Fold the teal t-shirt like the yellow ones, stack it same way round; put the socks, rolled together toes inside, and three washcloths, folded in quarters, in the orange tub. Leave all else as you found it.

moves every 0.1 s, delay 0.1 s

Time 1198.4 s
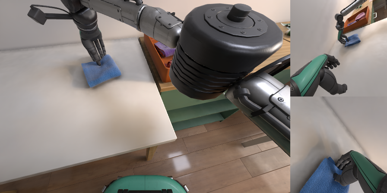C554 R449565350512598481448522582019t514530624i521565625m504564625r487563622l473566609e523518286 L383536297508599512444514418066t515494624i521412625m504412625r488412621l473412610e375543209 E500532

R502502497t500503500i500496500m500495500r500494500l500494500
R501502497499500499500t500503500i500495500m500495500r500495500l500494500
R501502498499500499500m500495500r500494500l500494500
R501502498t500503501i500494500m500495500r500494500l500494500
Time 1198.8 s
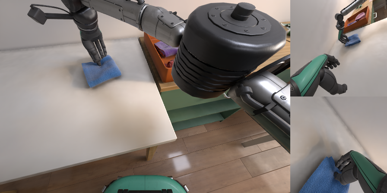C554 R450565349513597480448524582011t515533624i521561626m504559625r487556622l472559610e524518287 L383536297508599512444514418066t515494624i521412625m504412625r488412621l473412610e375543209 E500532

Rt500504500i500493499m500494499r500494500l500494500
Rt501500500i500492499m500494499r500494499l500494500
Rt500500499i500492499m500493499
Ri500493499m500493499
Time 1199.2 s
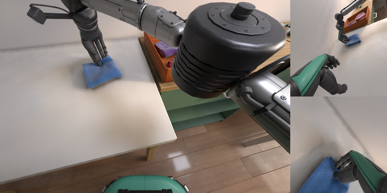C554 R450565348513597479448525582007t515533625i521556626m504555626r487550622l472552610e524518287 L383536297508599512444514418066t515494624i521412625m504412625r488412621l473412610e375543209 E500532

Ri500493498m500493499
Rt500504499m500497499
Rt501518495i499492497m501496497
Rt503531489i498487494m501493495
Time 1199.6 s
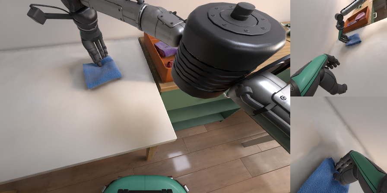C554 R450565348513597479448525582006t515529625i522551625m503550626r487547621l472549610e524518287 L383536297508599512444514418066t515494624i521412625m504412625r488412621l473412610e375543209 E500532

Rt505539483i497482492m501489494
Ri497482491m501489494
Ri497481491m502489494
Rt504535483i497480490m503490495
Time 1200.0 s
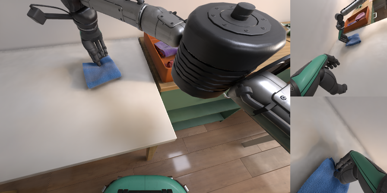C554 R450565348513597479448525582000t516535624i522551626m502548625r487547621l472549610e524518287 L383536297508599512444514418066t515494624i521412625m504412625r488412621l473412610e375543209 E500532

Ri497479490
Rt504535483
Rt504536483m503489495
R501500500i498478490
R501498500501500501500
R501496499t504536482
